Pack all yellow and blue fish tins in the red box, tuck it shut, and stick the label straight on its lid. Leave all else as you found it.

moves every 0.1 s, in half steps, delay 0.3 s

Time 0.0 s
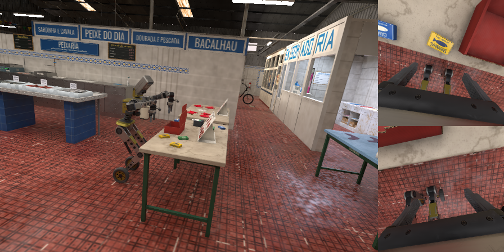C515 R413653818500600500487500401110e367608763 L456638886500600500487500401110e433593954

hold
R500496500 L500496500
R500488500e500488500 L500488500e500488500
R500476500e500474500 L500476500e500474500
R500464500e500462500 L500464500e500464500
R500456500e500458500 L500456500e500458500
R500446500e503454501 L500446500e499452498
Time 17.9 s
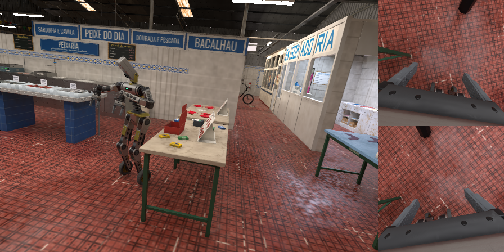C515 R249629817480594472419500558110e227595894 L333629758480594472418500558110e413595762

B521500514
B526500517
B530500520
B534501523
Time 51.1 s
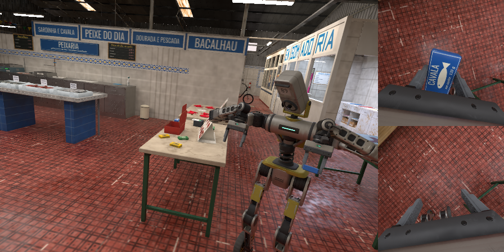C515 R570600532478594474425500566095e555577607 L647600465477594474425500566059e728575461

B571497450
B569497451
B567497453
B565497454
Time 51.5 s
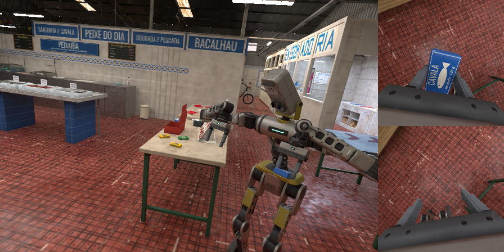C515 R543600527474594478436500576095e539577603 L608600449473594478436500577059e687575432

B563497455
B561497457
B559498459
B557498460
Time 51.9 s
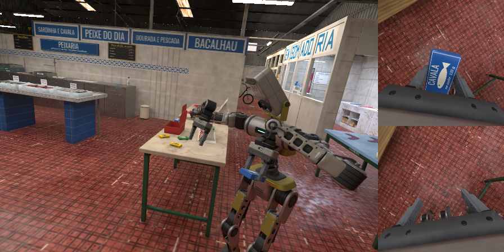C515 R514600527471594482448500586095e520577602 L566600439470594482449500586059e636575408

B554498462
B551498464
B548499466
B545499468
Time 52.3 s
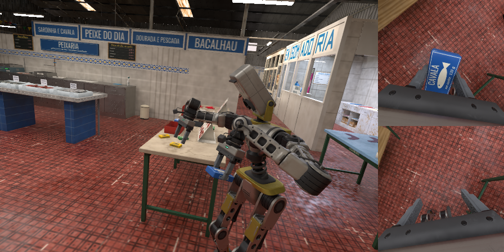C515 R494600529469594485458500591095e510577603 L537600436469594486458500591059e608575399

B542499470
B539499473
B536499475
B532499477
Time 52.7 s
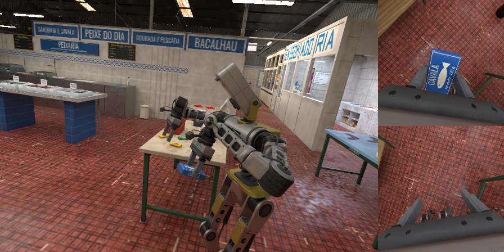C515 R474600533468594489468500595095e497577606 L507600436467594489468500595059e568575391

B529500479
B526500482
R501500497 B522500484
L502500499 B518500487
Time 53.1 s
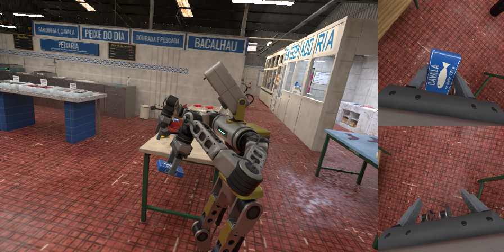C515 R463600537467594491474501597095e491577608 L489600438467594491475500597059e550575389

B515500489
B512500492
L500498500 B508500495
B504500497
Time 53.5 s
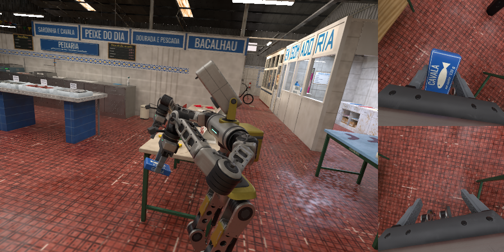C515 R455600540467594492479500598095e485577609 L477600439466594493479500598059e533576388

B502500498
B503500498
B507500496
B511500492
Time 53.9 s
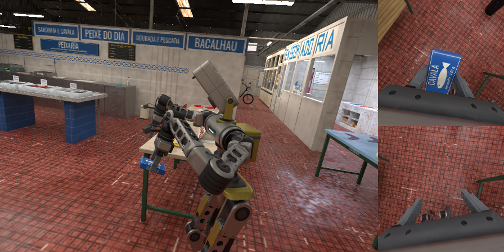C515 R453600540467594493480500598095e484577610 L474600440466594493480500598059e529576388

B515500489
B518499487
B522499485
B526500482
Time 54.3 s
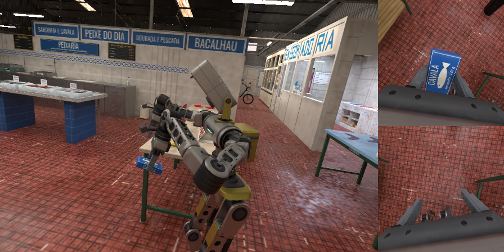C515 R451600542467594493482500598095e483577610 L469600441466594494482500598059e525575388

B529500479
R500500500 B533499477
B536499475
R499500503 L499500503 B539499472
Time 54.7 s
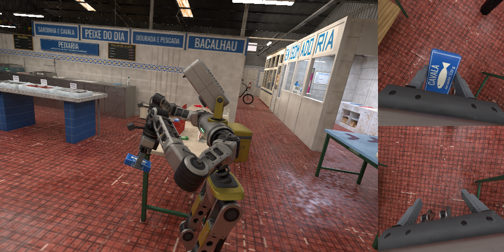C515 R443600545466594495486501599095e479577612 L456600444466594495487500599059e511575388

B542499470
B545499468
B548498466
B551498464
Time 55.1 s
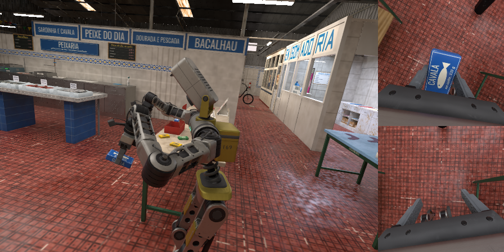C515 R430600552466594498494500600095e472577616 L436600450465594498495500600059e486575390

B554498462
B557498460
B559498458
B562498456
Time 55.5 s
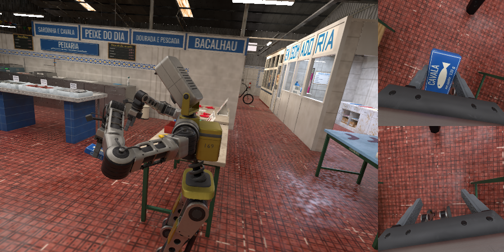C515 R412600565466594502506501600095e460577624 L406600463466594502507500600059e445576398

B564497454
B566497453
B567497452
R501500502 B569497451
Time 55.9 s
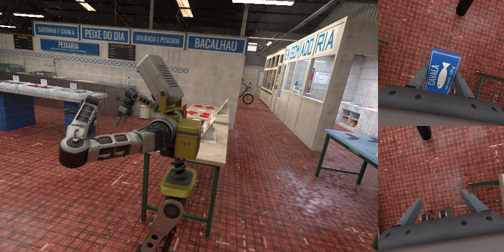C515 R394600581466594506519500598095e450577633 L374600480466594507520500598059e405576411

B571497450
L499498503 B573497449
B574496448
B574496447
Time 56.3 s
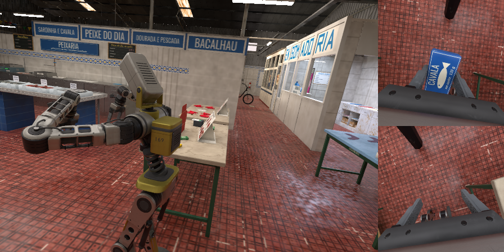C515 R377600601468594511533500594095e440577645 L343600505468594512534500594059e363576431

B575496446
B576496446
L500500500 B577496446
B577497445
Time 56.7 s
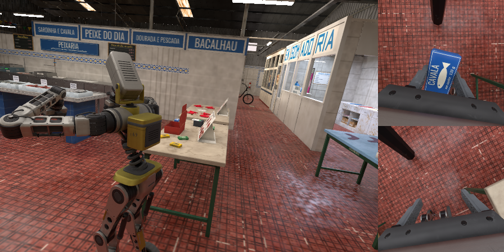C515 R362600626470594516548500588095e431577659 L313600536470594517548500588059e321575461

B577497445
B577496445
B577496446
B577496446
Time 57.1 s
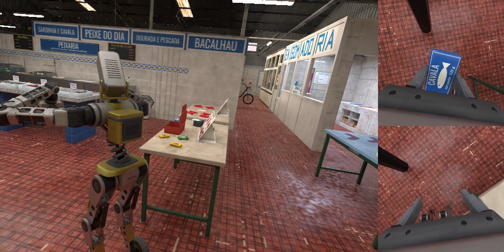C515 R352600650472594520560500580095e425577671 L290600568473594521560500580059e292575487

B576496446
B575496446
B574497447
B573497448
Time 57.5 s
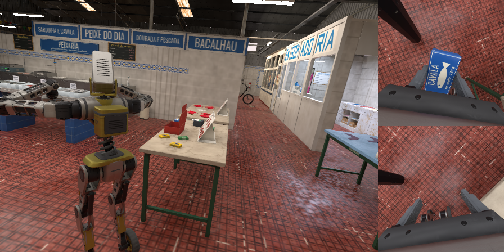C515 R344600679476594524572500569095e420577688 L270600608476594525572500569059e259575528

B572497449
B571496450
B569497451
B567497453
